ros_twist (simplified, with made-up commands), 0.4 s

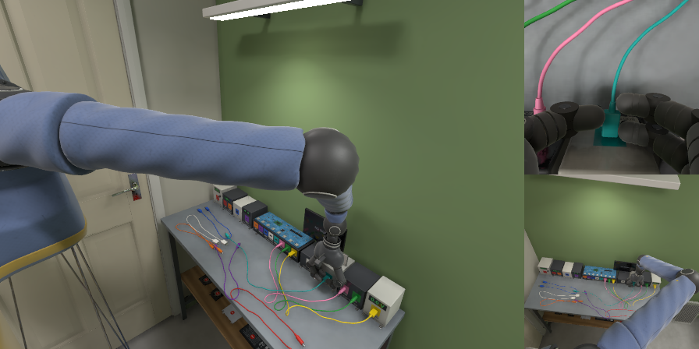R 750 -583 42, 1 4 -100, 12 99 4, 11, tips 0 -18 158, 15 14 159, -15 18 160. Base. Camera 36 -882 814, 69 60 -41, 66 -75 1

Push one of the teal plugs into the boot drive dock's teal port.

twist: {linear: {x: -0.002, y: 0.000, z: 0.003}, angular: {x: 0.00, y: 0.00, z: 0.00}}
gripper: {position: 0.021}
thumb: {thumb_x: 0.000, thumb_y: -0.003, thumb_z: 0.000}
index: {index_x: 0.000, index_y: 0.000, index_z: -0.001}
middle: {middle_x: 0.000, middle_y: 0.006, middle_z: -0.001}
cmd_vel: {linear: {x: 0.000, y: 0.000}, angular: {z: 0.000}}
